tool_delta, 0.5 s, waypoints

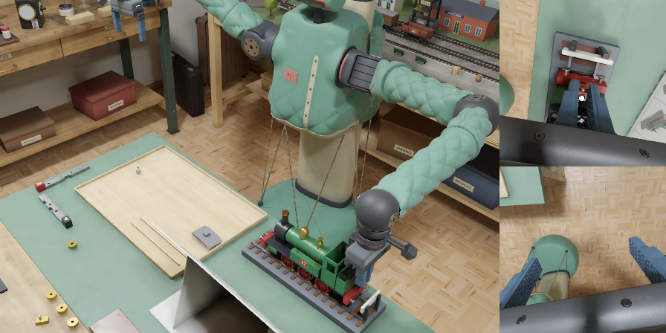R -405 716 1724, 0 100 0, -79 0 61, 110. L 264 922 811, 0 100 0, -71 0 -71, 11. Base. Camera 1047, 0 60 80, 100 -1 0

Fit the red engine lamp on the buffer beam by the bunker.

R500500500 L498501500500500500489 B500500500
